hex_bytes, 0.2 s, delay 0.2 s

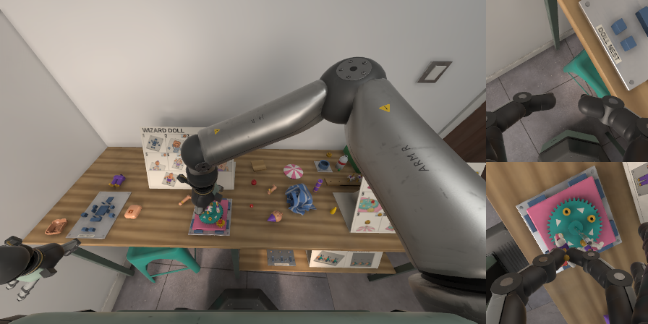R -133 528 296, -15 98 16, 38 -10 92, 0, tips 0 -10 144, 23 78 145, 0 6 147, -23 77 145. L -595 605 142, -36 89 26, 58 -1 82, 20, tips 0 20 129, 23 -103 129, 0 -18 130, -23 -103 129. Base. Head 0 46. Camera 676, 0 72 69, 100 0 0

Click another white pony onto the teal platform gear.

7FB7FE820800800800FFF800800800800800800800800800800800800800800800800800800D62800800800800800800800800800800800800800800800800800
